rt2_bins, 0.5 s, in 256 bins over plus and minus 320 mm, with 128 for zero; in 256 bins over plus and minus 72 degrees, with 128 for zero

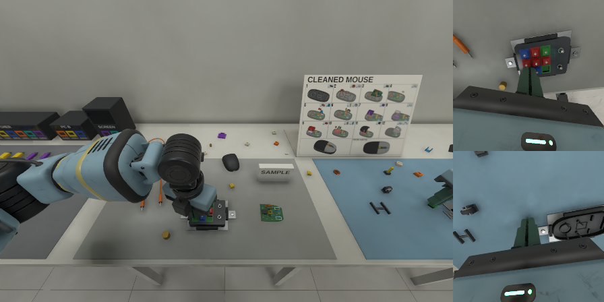R 463 -622 25, 1 0 -100, 3 -100 0, 3. L 417 82 40, 0 1 -100, -38 -92 -1, 2. Base. Head 0 43. Camera 215 0 456, 73 0 -68, 0 -100 0

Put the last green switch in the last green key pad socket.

0 127 138 145 128 128 126 252 128 128 128 128 128 128 215 128 128 128 128 128
